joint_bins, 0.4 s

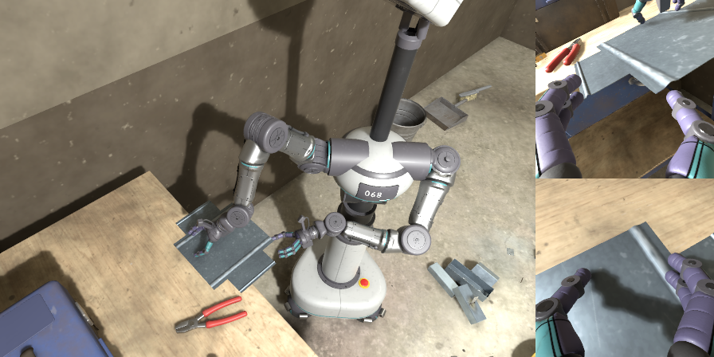R joints 157 30 -32 117 57 38 46, 270 -500 15, 21 -74 -63, -94 -34 8, 58, tips 0 -32 96, 8 37 97, -8 37 97. L joints 58 -13 90 91 -12 39 -44, 256 -272 7, 41 -91 -10, -84 -33 -42, 65, tips 0 39 96, 8 -37 97, -8 -37 97. Torso joints 197. Camera 809 -272 945, -65 -3 -76, -6 100 1

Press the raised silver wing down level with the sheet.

133 122 126 130 134 125 124 194 128 128 128 128 128 128 128 129 128 135 127 131 130 138 132 128 200 128 128 128 128 128 128 128 128 128 128
